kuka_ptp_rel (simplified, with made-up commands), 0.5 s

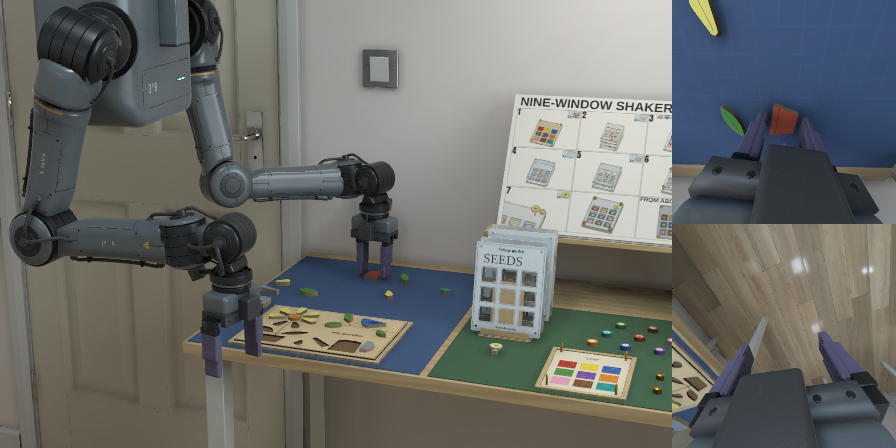R joints -22 -4 8 122 -3 -100 13, 300 -280 64, 0 0 -100, -34 -94 0, 94. L joints 7 -3 38 89 -64 -98 -81, 403 382 20, 0 0 -100, -95 30 0, 47. Torso joints 547. Base. Camera 835 -1777 720, -23 94 -26, 97 23 0

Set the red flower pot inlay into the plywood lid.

L: PTP_REL {A1 -0.23, A2 0.45, A3 -0.71, A4 -0.40, A5 0.22, A6 0.44, A7 0.49}
L: GRIP(7.0)
